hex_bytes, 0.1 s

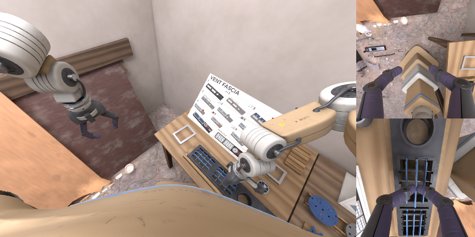R 212 577 88, -2 100 -2, -75 -3 -66, 0, tips 0 -6 145, 0 7 146. L -275 397 227, 0 100 0, 79 0 61, 50, tips 0 34 146, 0 -33 147. Base. Camera 645, 0 81 58, 100 0 0

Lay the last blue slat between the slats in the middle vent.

8027F780F800800800FFF8008008008008008008008008008008008009A4800800800800800800800800800
